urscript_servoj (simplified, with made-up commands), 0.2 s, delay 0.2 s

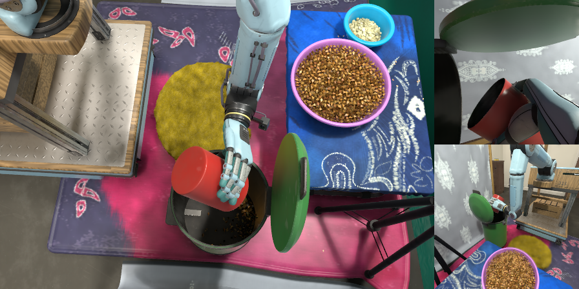R joints 8 70 -1 114 91 -92 -46, 648 -355 456, -58 -73 -35, 51 -66 55, 96, tips 17 -16 122, 22 111 122, 3 103 126, -13 104 122, -28 106 101. Torso joints 276. Camera 665 -537 1235, -3 33 -94, 100 6 -1
servoj([0.1403, 1.2203, -0.0170, 1.9951, 1.5845, -1.6055, -0.8053])
rq_move(0)
set_thumb([0.017, -0.016, 0.122])
set_index([0.022, 0.111, 0.122])
set_middle([0.003, 0.103, 0.126])
set_ring([-0.013, 0.104, 0.122])
set_little([-0.028, 0.106, 0.101])
set_torso([0.276])

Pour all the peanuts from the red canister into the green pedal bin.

servoj([0.1390, 1.2244, -0.0178, 1.9776, 1.5812, -1.6047, -0.8835])
rq_move(8)
set_thumb([0.016, 0.022, 0.128])
set_index([0.021, 0.091, 0.128])
set_middle([0.004, 0.090, 0.126])
set_ring([-0.013, 0.101, 0.123])
set_little([-0.028, 0.105, 0.101])
